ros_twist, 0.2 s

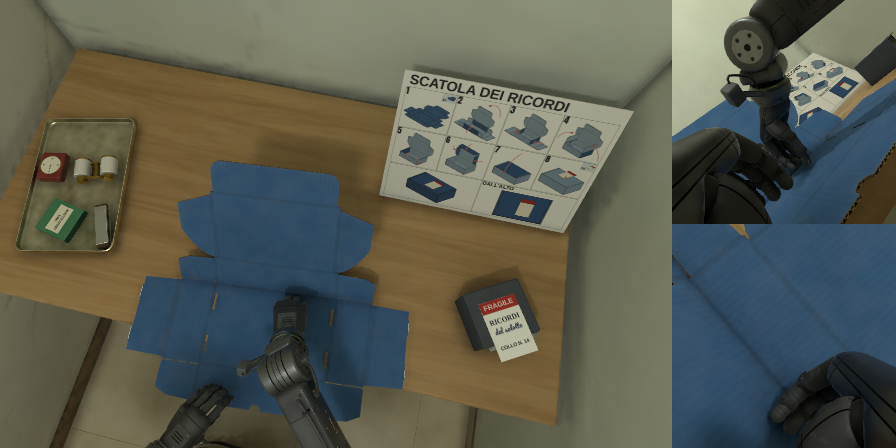R 591 -75 803, 5 2 -100, 94 33 5, 26, tips 13 20 105, 18 59 105, 4 59 106, -10 60 102, -23 61 92. L 397 -5 812, 57 -25 -79, -72 32 -62, 44, tips 13 -11 104, 18 -67 105, 3 -67 105, -11 -68 102, -23 -70 92. Base. Camera 495 -219 1769, 32 10 -94, 27 -96 -1

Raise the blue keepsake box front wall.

right_twist: {linear: {x: -0.002, y: 0.002, z: -0.044}, angular: {x: 0.00, y: 0.00, z: 0.00}}
right_gripper: {position: 0.026}
right_thumb: {thumb_x: 0.000, thumb_y: 0.000, thumb_z: 0.000}
right_index: {index_x: 0.000, index_y: 0.000, index_z: 0.000}
right_middle: {middle_x: 0.000, middle_y: 0.000, middle_z: 0.000}
right_ring: {ring_x: 0.000, ring_y: 0.000, ring_z: 0.000}
right_little: {little_x: 0.000, little_y: 0.000, little_z: 0.000}
left_twist: {linear: {x: 0.006, y: -0.001, z: -0.092}, angular: {x: 0.00, y: 0.00, z: 0.00}}
left_gripper: {position: 0.044}
left_thumb: {thumb_x: 0.000, thumb_y: 0.000, thumb_z: 0.000}
left_index: {index_x: 0.000, index_y: 0.000, index_z: 0.000}
left_middle: {middle_x: 0.000, middle_y: 0.000, middle_z: 0.000}
left_ring: {ring_x: 0.000, ring_y: 0.000, ring_z: 0.000}
left_little: {little_x: 0.000, little_y: 0.000, little_z: 0.000}
cmd_vel: {linear: {x: 0.000, y: 0.000}, angular: {z: 0.00}}
